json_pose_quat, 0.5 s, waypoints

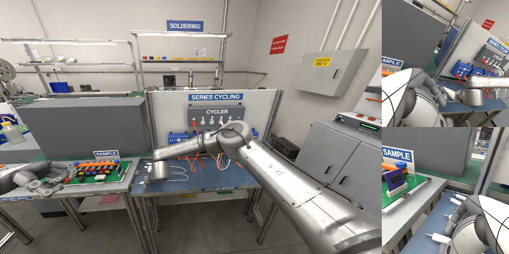R 651 205 763, -4 47 -88, 100 9 0, 8, tips 17 33 122, 18 67 123, 7 47 80, -11 43 72. L 441 339 1022, -11 -88 -47, -99 8 9, 11, tips 17 -31 122, 18 -70 123, 7 -47 80, -11 -43 71. Base. Camera 145 -5 1340, 90 -7 -44, -8 -100 0
{"right": {"position": [0.651, 0.205, 0.763], "rotation": [0.179, -0.657, -0.714, -0.161], "gripper": 0.008, "thumb": [0.017, 0.033, 0.122], "index": [0.018, 0.067, 0.123], "middle": [0.007, 0.047, 0.080], "ring": [-0.011, 0.043, 0.072]}, "left": {"position": [0.441, 0.339, 1.022], "rotation": [0.404, 0.596, -0.615, 0.322], "gripper": 0.011, "thumb": [0.017, -0.031, 0.122], "index": [0.018, -0.070, 0.123], "middle": [0.007, -0.047, 0.080], "ring": [-0.011, -0.043, 0.071]}, "base": [0.000, 0.000, 0.000]}

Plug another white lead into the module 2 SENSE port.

{"right": {"position": [0.651, 0.205, 0.760], "rotation": [0.179, -0.657, -0.715, -0.160], "gripper": 0.000, "thumb": [0.018, 0.038, 0.122], "index": [0.019, 0.062, 0.123], "ring": [-0.011, 0.043, 0.071]}, "left": {"thumb": [0.016, -0.032, 0.122], "middle": [0.007, -0.047, 0.081]}}
